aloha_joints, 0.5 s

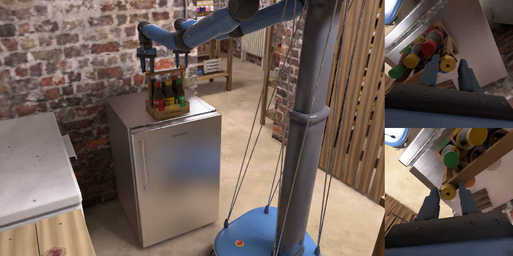R joints -24 59 37 0 -96 67, 674 52 1115, 0 0 -100, 68 73 0, 39. L joints 3 56 44 0 -100 -61, 719 251 1114, 0 0 -100, 84 54 0, 39. Torso joints 831. Base. Camera -798 1180 1626, 70 -57 -44, -64 -77 -1
[0.055, 0.974, 0.763, -0.002, -1.738, -1.060, 0.42, -0.425, 1.036, 0.639, -0.003, -1.673, 1.172, 0.42, 0.831, 0.000, 0.000, 0.000]

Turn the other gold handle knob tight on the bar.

[0.055, 0.974, 0.763, -0.002, -1.739, -1.033, 0.20, -0.425, 1.032, 0.648, -0.003, -1.677, 1.146, 0.20, 0.831, 0.000, 0.000, 0.000]
